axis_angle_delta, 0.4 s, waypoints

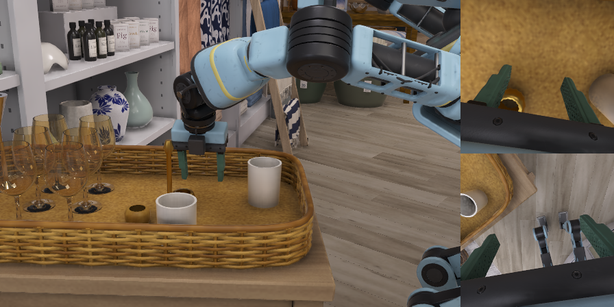R 469 63 311, 0 0 -100, 0 -100 0, 110. L 623 312 61, 7 -24 -97, -95 -30 0, 68. Camera 94 1291 483, 41 -86 -32, -90 -43 1

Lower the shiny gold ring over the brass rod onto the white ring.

right position: 0.0 0.0 0.0
left position: 1.1 6.3 1.1; rotation: 0.93 0.22 -0.28 27.4
